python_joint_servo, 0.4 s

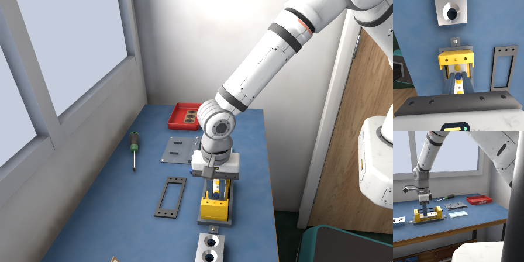R joints -39 45 94 0 42 -67, 509 366 845, -1 -1 -100, 96 29 -1, 17. Torso joints 493. Camera 318 852 1371, 38 -76 -54, -90 -43 -3
arm.servo_j([-0.685, 0.779, 1.640, -0.004, 0.731, -1.173])
arm.gripper.move(0.017)
torso.move(0.493)

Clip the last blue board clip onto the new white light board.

arm.servo_j([-0.684, 0.770, 1.638, -0.004, 0.742, -1.174])
arm.gripper.move(0.029)
